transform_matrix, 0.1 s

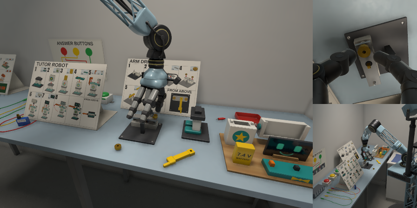R 714 -45 97, -5 0 -100, -100 0 5, 28, tips 0 -26 176, 30 124 157, 0 25 178, -30 123 158. Base. Camera 248 -341 369, 78 48 -41, 53 -85 0
matrix: -0.005 -0.999 -0.050 0.714 -1.000 0.004 0.001 -0.045 -0.001 0.050 -0.999 0.097; gripper: 0.028; thumb: 0.000 -0.026 0.176; index: 0.030 0.124 0.157; middle: 0.000 0.025 0.178; ring: -0.030 0.123 0.158
base: 0.000 0.000 0.000

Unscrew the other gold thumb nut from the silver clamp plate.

matrix: 0.003 -0.999 -0.051 0.714 -1.000 -0.003 0.000 -0.045 0.000 0.051 -0.999 0.097; gripper: 0.024; thumb: 0.000 -0.024 0.176; index: 0.030 0.124 0.158; middle: 0.000 0.022 0.178; ring: -0.030 0.125 0.157
